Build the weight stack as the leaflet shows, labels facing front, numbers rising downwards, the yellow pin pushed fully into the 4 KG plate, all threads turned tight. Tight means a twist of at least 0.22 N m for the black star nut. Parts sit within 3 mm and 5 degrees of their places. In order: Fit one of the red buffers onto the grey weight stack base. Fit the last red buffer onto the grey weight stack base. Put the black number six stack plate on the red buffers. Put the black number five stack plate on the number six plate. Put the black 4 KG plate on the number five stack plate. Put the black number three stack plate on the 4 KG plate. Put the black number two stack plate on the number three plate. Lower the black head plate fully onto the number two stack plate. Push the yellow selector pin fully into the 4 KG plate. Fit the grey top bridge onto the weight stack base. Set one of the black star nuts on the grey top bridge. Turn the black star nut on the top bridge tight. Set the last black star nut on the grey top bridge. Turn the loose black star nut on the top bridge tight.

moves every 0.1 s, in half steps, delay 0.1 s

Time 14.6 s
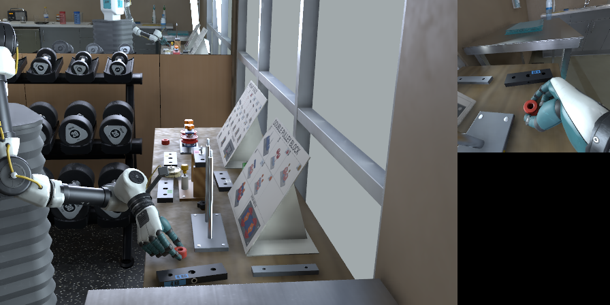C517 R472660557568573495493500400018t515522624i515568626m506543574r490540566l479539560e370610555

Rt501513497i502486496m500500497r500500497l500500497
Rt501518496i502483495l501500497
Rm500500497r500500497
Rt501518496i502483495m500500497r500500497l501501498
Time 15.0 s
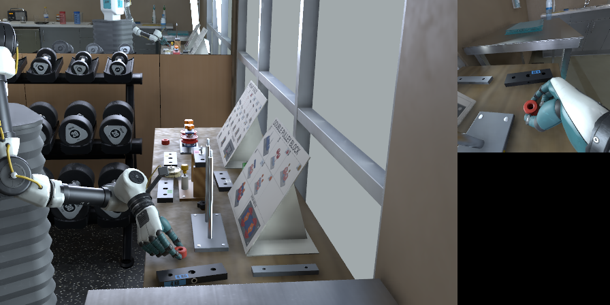C517 R473660557568573495493500400016t515523624i515566625m506543572r490540563l479539557e370610555

Rm500500497l501501498
Rm500500497r500500497l500500498
Rm500500497r500500497l500500498
hold
R500490502m500500497r500501498l500501498
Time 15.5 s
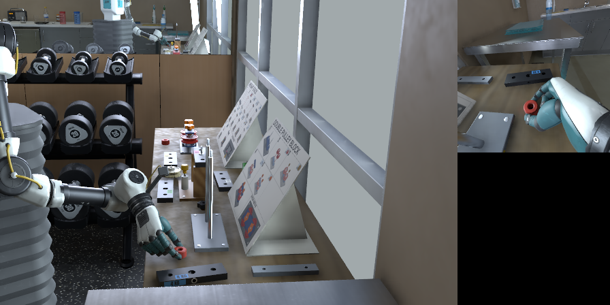C517 R473660558568573495493500400016t515524624i515566625m506543567r490540559l479540554e370610555

R500476502
R500456504
R500442506t502518495m500501498r500501499l500501499
R500428518498498500500
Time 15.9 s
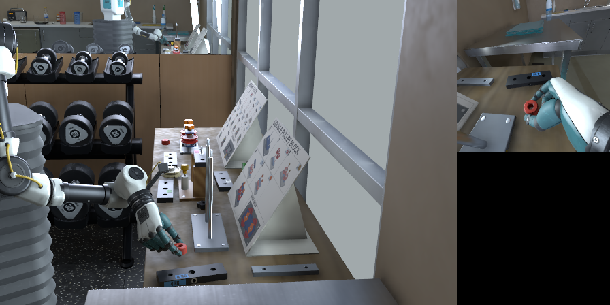C517 R473656558568573495493500400016t515524624i515566625m506543564r490541558l478541552e370610553

R499414538498494500500
R499404558498490500500m500501500r499501499
R499400570500488500500
R497402574500488500500
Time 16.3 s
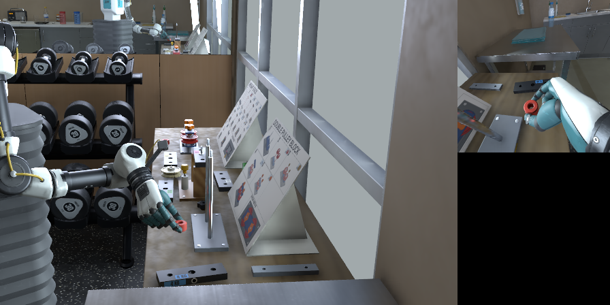C517 R472641564568573497496499400016t515524624i515566625m506545563r490542557l478542552e371609552

R495402576500488502500
R493404576500488504500
R492404578500486504500
R494406580500482502500
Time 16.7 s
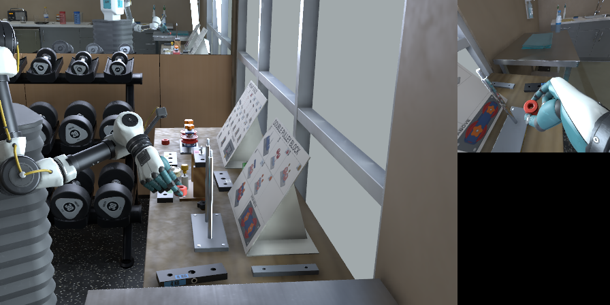C517 R471623578567574503504500400017t515524624i515566625m506545563r490542556l478542551e374612562

R498406580500480502500
R503408576500478502500
R509408574502478498500
R515416562502480496500
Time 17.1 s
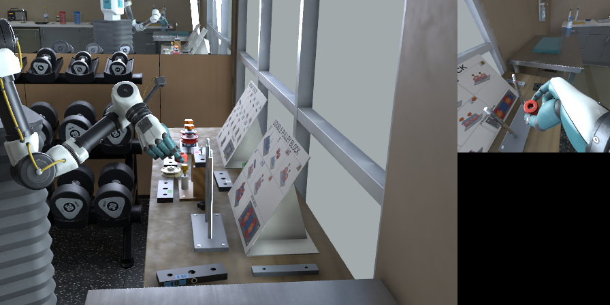C517 R471605593564576511517500401017t515524624i515566625m506545563r490542556l478542551e378614580

R519430546500484494500
R517450526500488496500
R510474512
hold
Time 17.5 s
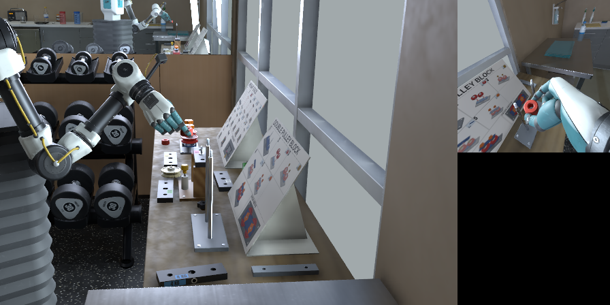C517 R474592603565574519528500404017t515524624i515566625m506545563r490542556l478542551e385611591

hold
hold
hold
hold
hold
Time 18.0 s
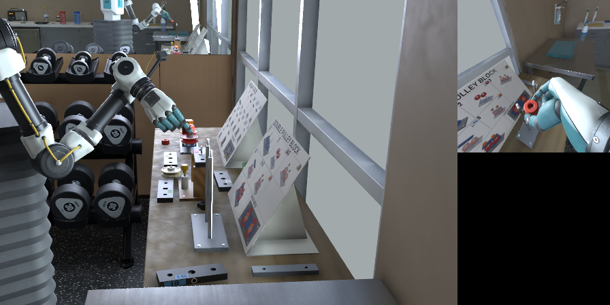C517 R475591603565574519529500404017t515524624i515566625m506545563r490542556l478542551e385611591

hold
Rt500517496r500501499l500500499
R494496500
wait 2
R498498502
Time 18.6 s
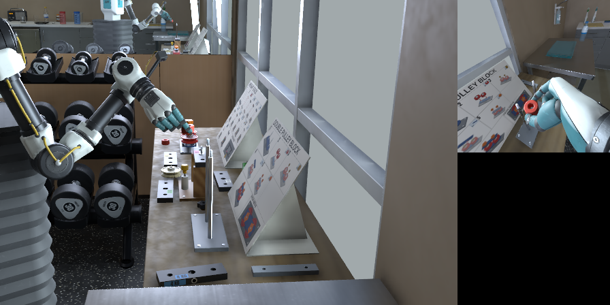C517 R474591603565574519529500404017t514524624i515566625m506545563r490543556l478542551e385611591

hold
hold
R522496502
R544496505
R558496507
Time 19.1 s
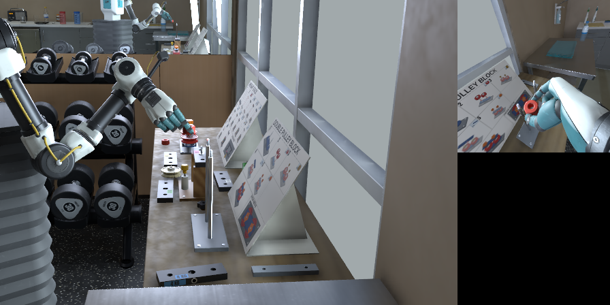C517 R477591603565574519529500404017t514524624i515566625m506545563r490543556l478542551e386611591

R556498507t503517496
R544506507
R528514505
R510522502
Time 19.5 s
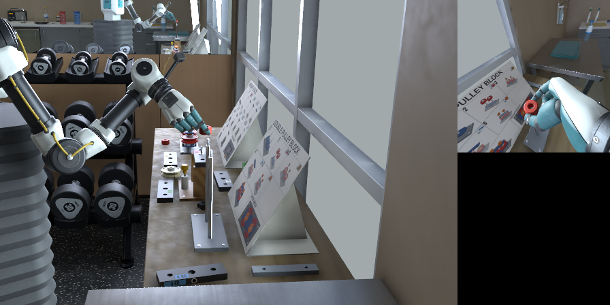C517 R487592604564574519529500404017t515524624i515566625m506545563r490543556l478542551e394608590

R500522500
R496524500
R498524502
R498526502
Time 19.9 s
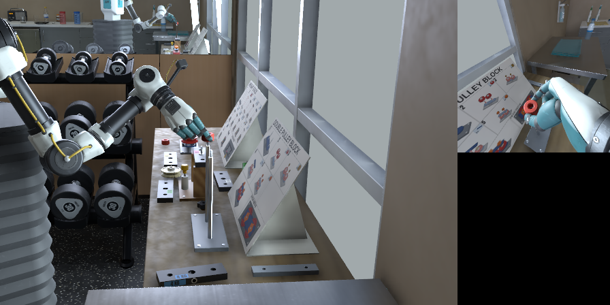C517 R488597604565574519529500404017t515524624i515566625m506545563r490543556l478542551e392608589

R498522502
R496514500
hold
hold
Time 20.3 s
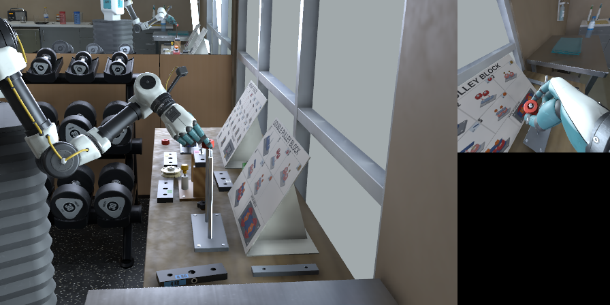C517 R488602604565574519529500404017t515524624i515566625m506545563r490543556l478542551e390610588

R498496502
hold
R498508502t500517496
R498530502
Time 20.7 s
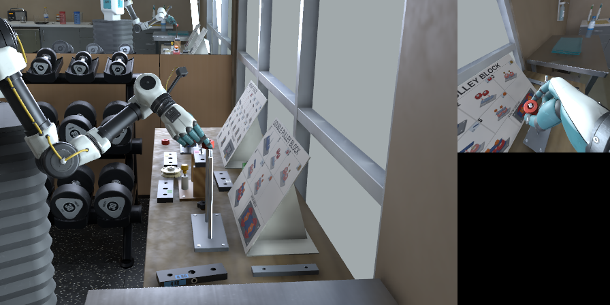C517 R488602604565574519529500404017t515524624i515566625m506545563r490543556l478542551e390610588

R498556502
R496570500
R496578500
R496584500
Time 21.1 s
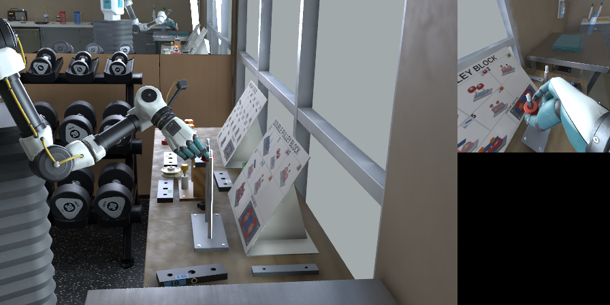C517 R488613604565574519529500404017t514524624i515566625m506545563r490543556l478542551e386611586

R498586502
R498588502
R498586500
R496586500
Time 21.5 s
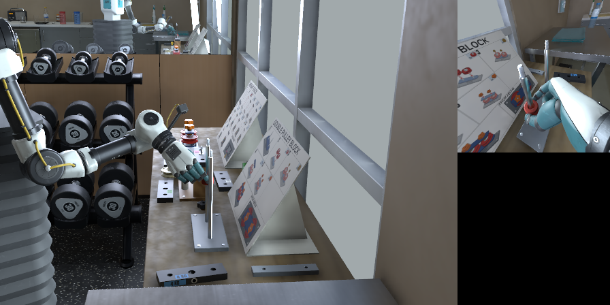C517 R488630604565574519529500404017t514524624i515566625m506545563r490543556l478542551e381613584

R496584500
R498580502
R498570500
R498554500
